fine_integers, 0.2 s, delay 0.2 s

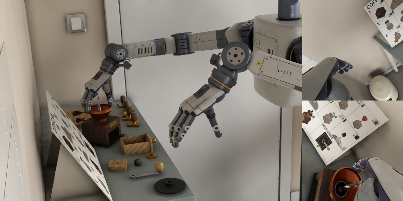R 663 -340 139, 2 -4 -100, 91 41 0, 89, tips 16 -5 124, 24 99 125, 6 99 126, -10 43 56, -22 42 51. L 500 382 271, 0 0 -100, -100 0 0, 96, tips 15 12 123, 21 -106 124, 4 -106 125, -13 -107 122, -28 -104 102. Camera 842 1465 747, -20 -93 -31, -97 23 -6
66320,-34049,13934,16793,26111,-360,8924,1590,-517,12442,2372,9941,12512,632,9874,12572,-995,4290,5589,-2175,4152,5135,49989,38195,27112,-22215,22210,-15,9600,1503,1196,12309,2110,-10564,12424,396,-10617,12530,-1255,-10691,12154,-2814,-10437,10222

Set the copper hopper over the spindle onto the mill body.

66113,-33918,13664,16814,26143,-419,7447,1590,1392,12544,2279,8859,12687,641,9143,12614,-1007,4319,5566,-2112,4072,5219,50090,38176,27083,-22220,22214,-7,9600,1501,1196,12309,2112,-10564,12424,396,-10617,12530,-1257,-10691,12154,-2816,-10436,10223
